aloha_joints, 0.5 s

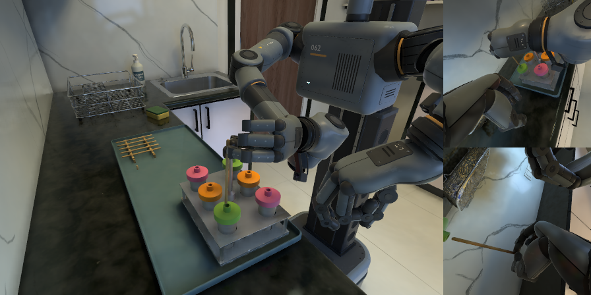R joints 85 3 -93 66 -18 -87 39, 649 173 240, 81 -59 4, 54 76 38, 0, tips 17 38 107, 24 53 109, 6 44 65, -14 43 58. L joints 90 103 -92 114 117 -45 -21, 546 338 158, 0 -1 -100, -75 66 0, 30, tips 16 -23 124, 26 -70 124, 6 -70 124, -13 -40 66. Torso joints 628. Base. Camera 851 462 428, -49 -73 -48, -82 57 -2
[1.574, 1.805, -1.610, 1.998, 2.046, -0.781, -0.360, 0.31, 0.016, -0.023, 0.124, 0.026, -0.070, 0.124, 0.006, -0.070, 0.124, -0.013, -0.040, 0.066, 1.476, 0.049, -1.624, 1.150, -0.320, -1.519, 0.679, 0.00, 0.017, 0.038, 0.107, 0.024, 0.053, 0.109, 0.006, 0.044, 0.065, -0.014, 0.043, 0.058, 0.628, 0.000, 0.000, 0.000]

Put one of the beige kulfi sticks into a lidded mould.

[1.574, 1.803, -1.610, 1.996, 2.046, -0.781, -0.360, 0.32, 0.016, -0.023, 0.124, 0.025, -0.070, 0.124, 0.006, -0.070, 0.124, -0.013, -0.040, 0.066, 1.463, 0.036, -1.636, 1.128, -0.328, -1.514, 0.693, 0.00, 0.018, 0.041, 0.106, 0.024, 0.048, 0.105, 0.006, 0.044, 0.065, -0.013, 0.043, 0.058, 0.628, 0.000, 0.000, 0.000]
